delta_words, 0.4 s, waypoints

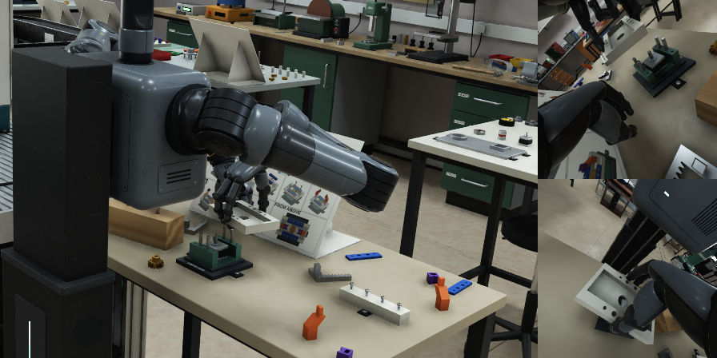R -5 595 1681, 0 100 -2, -82 -2 -57, 81, tips 17 -1 124, 28 96 125, 6 97 124, -14 42 56. L -41 683 1859, 0 100 0, -66 0 76, 19, tips 17 -29 123, 25 -64 125, 6 -64 125, -13 -41 67. Base. Camera 734, 2 29 96, 100 -8 0

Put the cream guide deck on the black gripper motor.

R left 55 down 18 away 21 ccw 11 close 15t501527500i499485502m500487499r500500500 L right 0 tipaway 0 open 1t500500500i500499500m500500500r500500500 B500500500
